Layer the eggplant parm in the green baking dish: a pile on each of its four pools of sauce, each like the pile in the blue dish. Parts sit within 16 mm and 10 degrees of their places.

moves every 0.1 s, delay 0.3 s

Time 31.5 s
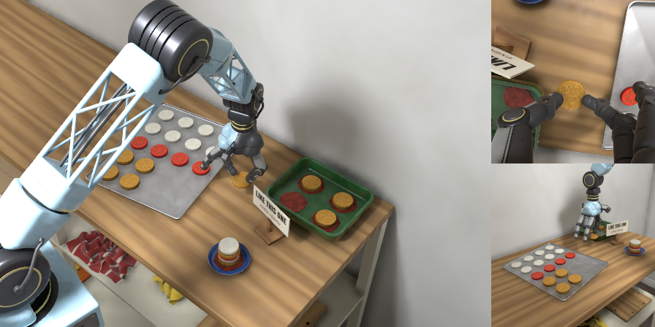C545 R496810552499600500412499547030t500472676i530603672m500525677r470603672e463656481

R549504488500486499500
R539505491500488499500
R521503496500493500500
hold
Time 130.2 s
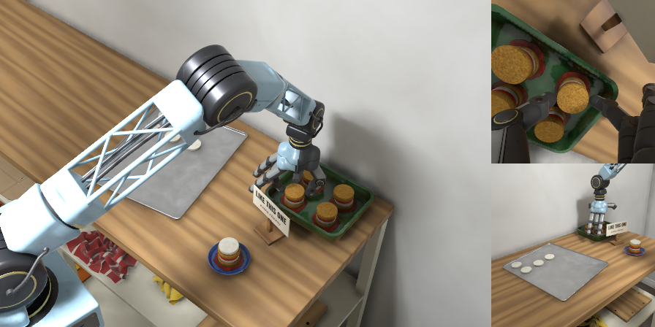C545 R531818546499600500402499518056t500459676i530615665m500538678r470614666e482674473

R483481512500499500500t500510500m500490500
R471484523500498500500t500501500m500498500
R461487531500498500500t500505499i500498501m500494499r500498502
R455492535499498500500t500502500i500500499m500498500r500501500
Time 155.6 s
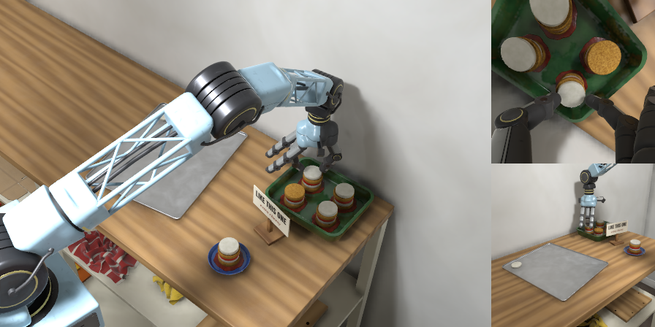C545 R544812563499600500400499502040t500468676i530622660m500531678r470623658e484688481

R462495527500498500500
R455497530
R454498531500498500500
R453498532
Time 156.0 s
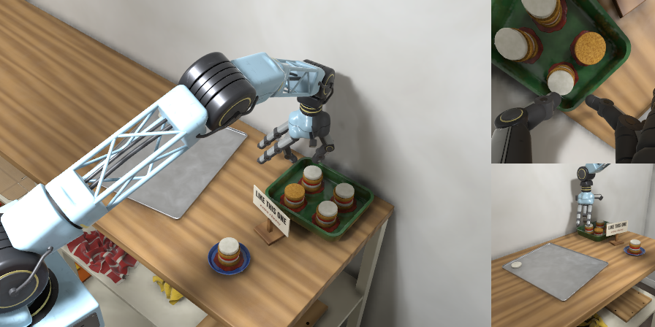C545 R536808568499600500400499501040t500467676i530625657m500531678r470624657e481684482

R453499532500498501500
R454500532
R455500532500498500500
R454500532500498500500
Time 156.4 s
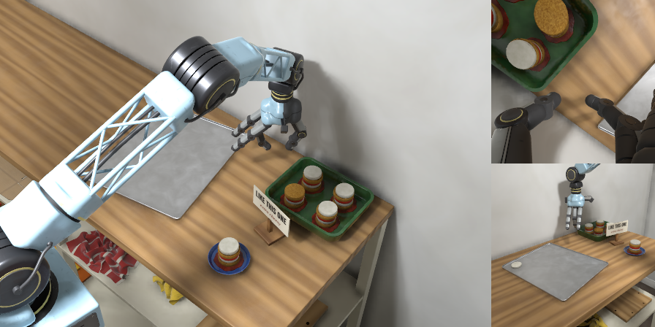C545 R517807580499600500400499499040t500467676i530625657m500531678r470624657e473680490

R453501532500498500500
R454502531500498500500
R454502531500498500500
R454502532500498500500
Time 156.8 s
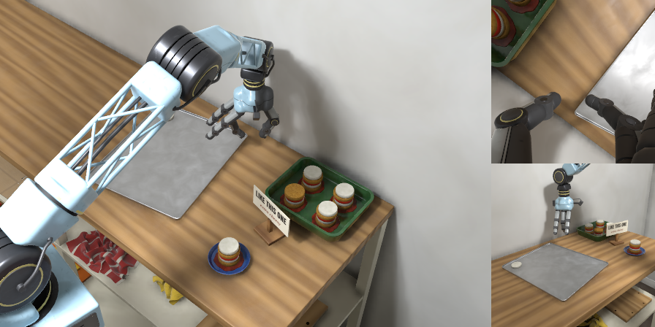C545 R498807593499600500400499496040t500467676i530625657m500531678r470624657e465679498

R454502532500498501500
R454503532500498501500
R454504531501498500500
R454505531501498500500
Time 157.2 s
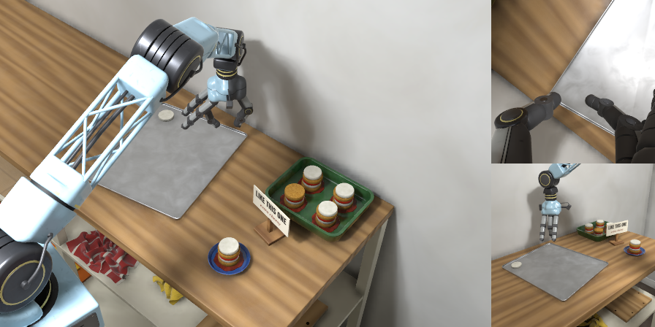C545 R479808606499600500400499494040t500467676i530625657m500531678r470624657e456681507

R454505531500498500500
R454506531500498500500
R454509532500498500500
R455510531501498500500
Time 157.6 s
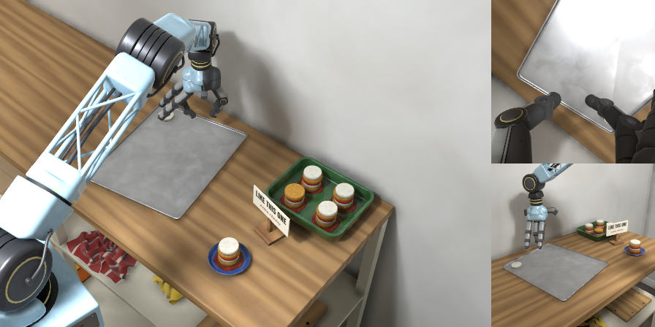C545 R460810619499600500400499491040t500467676i530625657m500531678r470624657e446686516

R456512531501498500500
R460514527
R467515522500499500500
R479512514
